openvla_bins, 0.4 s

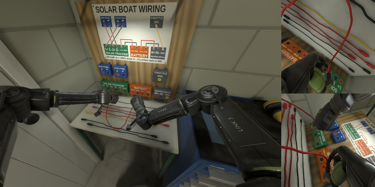R -17 63 666, 21 -1 98, -60 -79 12, 2, tips 18 34 106, 19 59 108, 6 45 63, -10 43 56, -22 42 51. L -241 27 707, -58 -25 78, -69 -37 -63, 3, tips 18 -34 106, 19 -58 108, 6 -45 62, -10 -43 56, -22 -42 51. Base. Head -2 39. Camera 590, 0 -77 -63

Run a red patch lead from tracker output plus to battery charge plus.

97 118 161 153 81 109 0 128 128 128 128 127 128 128 128 128 128 128 128 128 128 128 147 127 151 109 143 182 0 128 129 128 128 128 128 128 128 128 128 128 128 128 128 128 128 128 128 128 128
